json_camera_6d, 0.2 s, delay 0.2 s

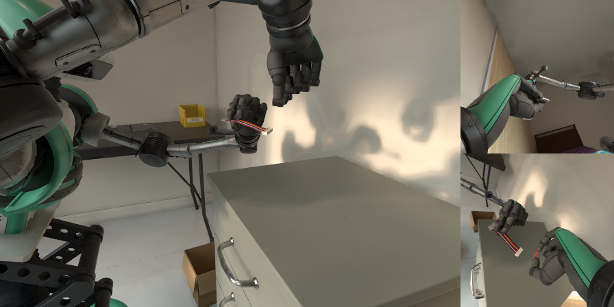R 93 -80 472, 3 94 35, 41 -33 85, 6, tips 17 31 106, 18 62 108, 7 43 71, -10 41 63, -21 40 57. L 11 -70 548, -19 34 -92, -11 92 37, 0, tips 15 -39 124, 25 -52 126, 6 -55 125, -9 -41 61, -21 -40 55. Camera 263, -2 -95 -30
{"right": {"position": [0.093, -0.080, 0.472], "rotation": [-0.911, -0.116, 0.395, 0.411, -0.334, 0.849], "gripper": 0.006, "thumb": [0.017, 0.031, 0.106], "index": [0.018, 0.062, 0.108], "middle": [0.007, 0.043, 0.071], "ring": [-0.010, 0.041, 0.063], "little": [-0.021, 0.040, 0.057]}, "left": {"position": [0.011, -0.070, 0.548], "rotation": [-0.976, -0.168, 0.140, -0.107, 0.925, 0.365], "gripper": 0.000, "thumb": [0.015, -0.039, 0.124], "index": [0.025, -0.052, 0.126], "middle": [0.006, -0.055, 0.125], "ring": [-0.009, -0.041, 0.061], "little": [-0.021, -0.040, 0.055]}}

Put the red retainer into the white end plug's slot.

{"right": {"position": [0.077, -0.058, 0.494], "rotation": [-0.918, -0.119, 0.378, 0.395, -0.339, 0.854], "gripper": 0.006, "thumb": [0.017, 0.030, 0.106], "index": [0.018, 0.060, 0.108], "middle": [0.007, 0.043, 0.072], "ring": [-0.010, 0.041, 0.064], "little": [-0.021, 0.040, 0.058]}, "left": {"position": [0.011, -0.070, 0.548], "rotation": [-0.976, -0.168, 0.140, -0.107, 0.925, 0.366], "gripper": 0.000, "thumb": [0.015, -0.044, 0.123], "index": [0.023, -0.049, 0.125], "middle": [0.006, -0.052, 0.124], "ring": [-0.010, -0.040, 0.062], "little": [-0.021, -0.040, 0.055]}}
